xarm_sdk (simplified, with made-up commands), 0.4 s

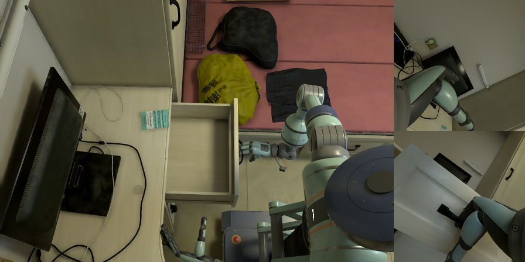R 268 -403 606, 75 -3 -66, 66 -5 75, 68, tips 17 -29 115, 20 52 123, 4 55 125, -11 51 120. L 492 39 1136, 21 -96 17, -98 -20 5, 96, tips 15 12 123, 21 -106 124, 4 -106 125, -13 -107 122. Camera 444 273 2237, 2 -44 -90, -100 -3 0
right.set_servo_cartesian([268.4, -403.4, 605.8, 131.1, -0.8, 86.8])
right.set_gripper_position(602)
right.move_thumb(16.9, -29.4, 115.0)
right.move_index(19.8, 52.0, 123.5)
right.move_middle(4.3, 55.2, 125.1)
right.move_ring(-11.4, 51.4, 119.6)
left.set_servo_cartesian([492.2, 39.3, 1135.7, 15.6, -79.6, 86.4])
left.set_gripper_position(850)
left.move_thumb(15.0, 12.0, 123.1)
left.move_index(21.1, -105.6, 124.2)
left.move_middle(4.0, -106.2, 125.3)
left.move_ring(-12.6, -106.9, 121.5)

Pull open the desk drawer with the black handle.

right.set_servo_cartesian([268.5, -403.1, 629.5, 131.0, -0.8, 86.7])
right.set_gripper_position(595)
right.move_thumb(16.9, -29.5, 115.0)
right.move_index(19.7, 51.0, 123.1)
right.move_middle(4.3, 54.9, 125.1)
right.move_ring(-11.4, 50.3, 119.0)
left.set_servo_cartesian([492.5, 39.1, 1135.6, 15.4, -79.6, 86.6])
